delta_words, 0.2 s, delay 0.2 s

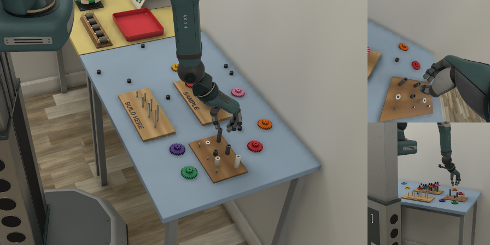R 176 979 1073, 0 100 0, 100 0 -7, 19, tips 15 30 124, 23 64 126, 6 64 125. Base. Camera 1096, 4 67 74, 100 -6 0

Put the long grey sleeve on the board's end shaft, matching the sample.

R left 3 down 22 away 41 ccw 4 tipright 1 open 1t500499500i500501500m500501500 B500500500
